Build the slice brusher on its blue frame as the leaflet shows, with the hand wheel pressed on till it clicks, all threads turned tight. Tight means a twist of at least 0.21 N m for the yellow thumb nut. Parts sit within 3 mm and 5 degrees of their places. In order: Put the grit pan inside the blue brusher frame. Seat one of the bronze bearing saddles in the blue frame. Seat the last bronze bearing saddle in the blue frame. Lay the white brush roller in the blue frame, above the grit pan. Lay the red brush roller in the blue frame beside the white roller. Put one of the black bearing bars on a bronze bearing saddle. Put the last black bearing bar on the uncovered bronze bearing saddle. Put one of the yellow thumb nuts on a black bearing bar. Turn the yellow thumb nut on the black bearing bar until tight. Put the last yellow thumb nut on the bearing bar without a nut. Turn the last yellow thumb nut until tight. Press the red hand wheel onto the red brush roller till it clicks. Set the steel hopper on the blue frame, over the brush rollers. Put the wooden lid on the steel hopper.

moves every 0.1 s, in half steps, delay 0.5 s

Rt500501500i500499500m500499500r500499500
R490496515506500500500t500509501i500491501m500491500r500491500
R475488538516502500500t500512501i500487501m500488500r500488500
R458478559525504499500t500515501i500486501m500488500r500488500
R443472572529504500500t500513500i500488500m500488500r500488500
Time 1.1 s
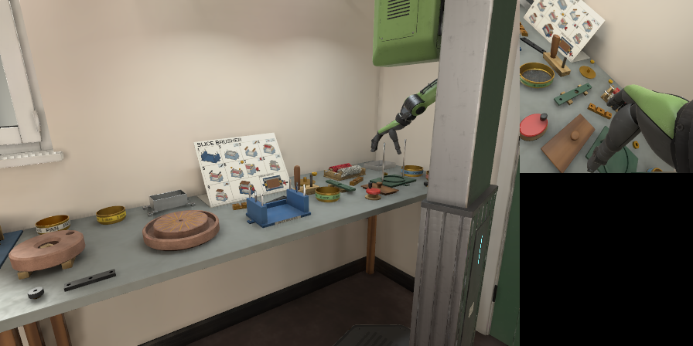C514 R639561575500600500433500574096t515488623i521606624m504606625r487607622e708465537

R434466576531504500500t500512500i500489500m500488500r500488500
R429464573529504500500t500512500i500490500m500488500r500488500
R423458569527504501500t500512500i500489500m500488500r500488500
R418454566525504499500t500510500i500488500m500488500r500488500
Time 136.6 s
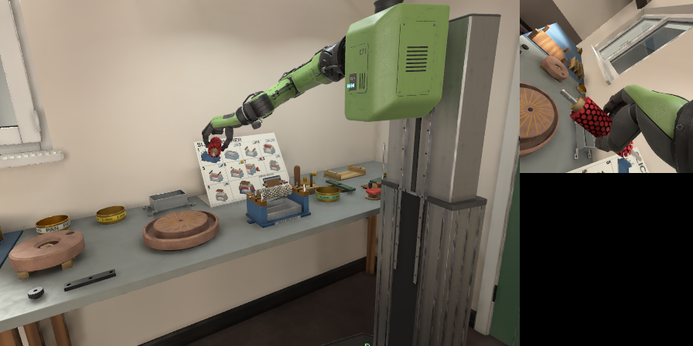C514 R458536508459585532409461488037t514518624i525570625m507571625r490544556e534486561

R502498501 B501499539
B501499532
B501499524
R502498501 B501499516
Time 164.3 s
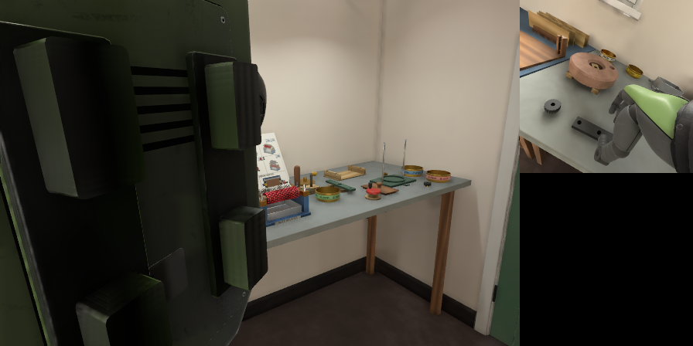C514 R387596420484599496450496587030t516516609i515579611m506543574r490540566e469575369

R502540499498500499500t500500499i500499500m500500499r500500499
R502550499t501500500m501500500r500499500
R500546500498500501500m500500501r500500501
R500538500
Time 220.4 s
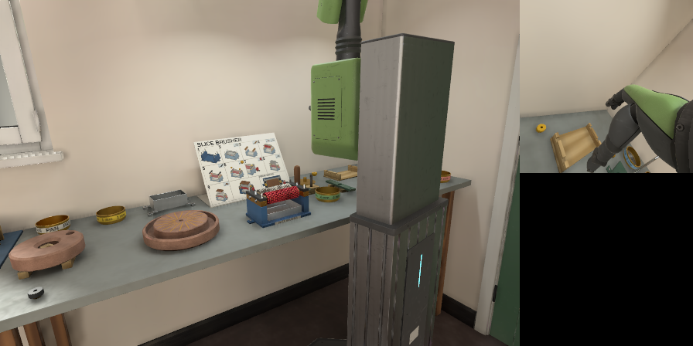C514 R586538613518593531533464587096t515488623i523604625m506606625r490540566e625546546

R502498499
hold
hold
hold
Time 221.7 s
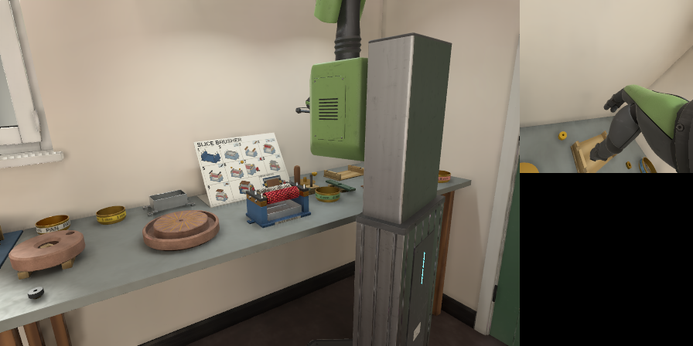C514 R574545625514595527530470591075t515504625i524592626m506595625r490540566e609546553

R500598546485500506500t500498500m500499500
R497596534485500506500t500504499i500499499m500496499r500500499
R494588522487500506500t499502500i500497500m500499500r500500501
R493572512491498505500t500503500i500497500m500498500r499500500
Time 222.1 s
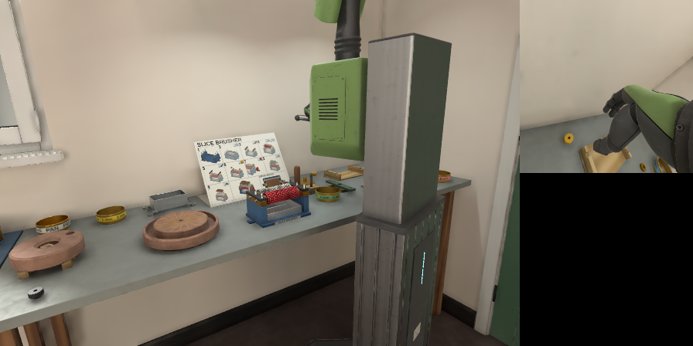C514 R574558640511598516533481592053t515514625i523584626m506581626r490540566e602546554

R495552504492498502500t499500500i500499500m500501500r500500501
R498526501
R498512501t500499500
hold
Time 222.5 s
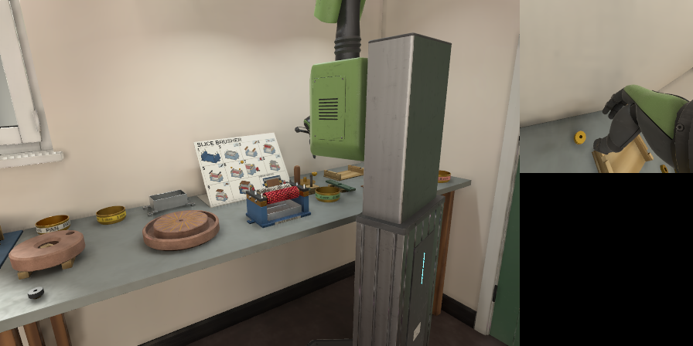C514 R574578649507600505534493594049t516514625i523580626m506578625r490540566e593545557

hold
hold
R500500500500500500500
R500502500
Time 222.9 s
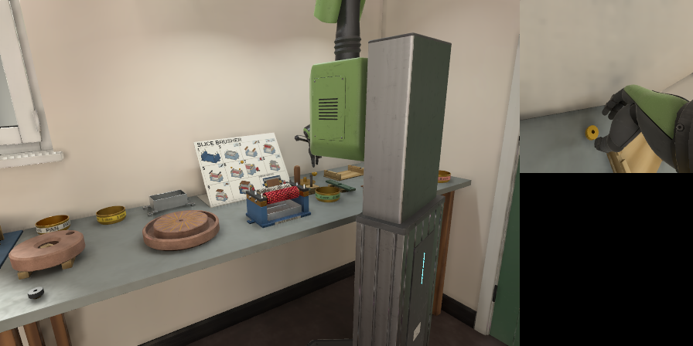C514 R573589650504600499533500594045t515517625i523577625m506577625r490540566e588544558

R499520498501500502500
R499540498
R499550498501498502500
R500546500501498502500
R500538500501498502500
R500526500
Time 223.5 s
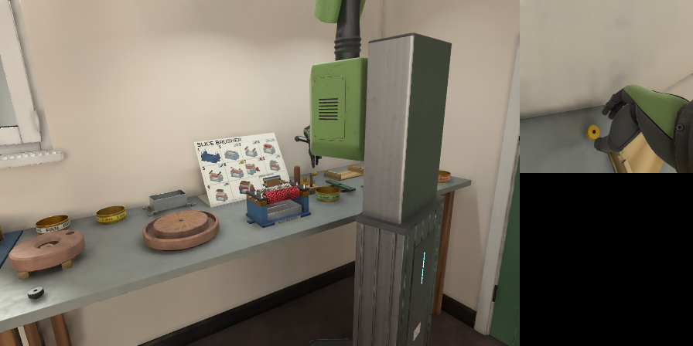C514 R573590651504600499533500594046t515516625i523577625m506577625r490540566e588544558

R499514498
hold
hold
hold
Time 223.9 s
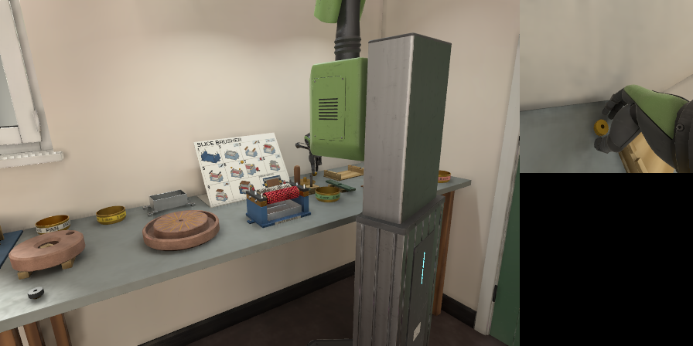C514 R573601650502600499532500595046t515516625i523577625m506577625r490540566e587545557

hold
hold
R498498501
hold
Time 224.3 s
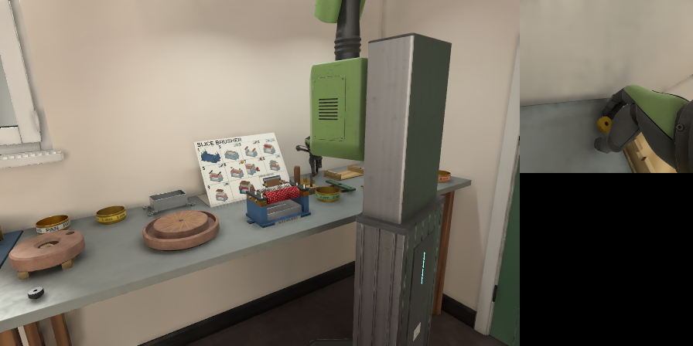C514 R573603650502600499532500595046t515516625i523577625m506577625r490540566e586546556

hold
R500500500500500500500
hold
Rt500505500i500496500m500496500
Rt500506500i500495500m500495500
Rt500506500i500495500
Rt500505500i500495500m500495500
Rt500505500i500495500m500495500
Rt500505500i500495500
Rt500505500i500495500m500495500
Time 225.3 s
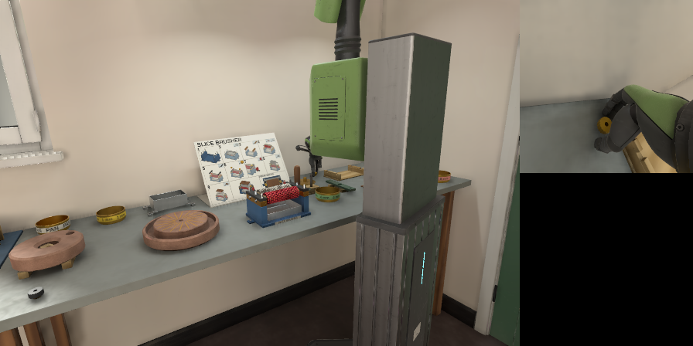C514 R573603650502600499532500595045t515517625i523577625m506576625r490540566e586545557

Rt500505500i500495500m500495500
Rt500501499i500499500m500498500
Rt501510497i500497499m500498499r500500499
Rt501519494i499493497m500494497r500500497
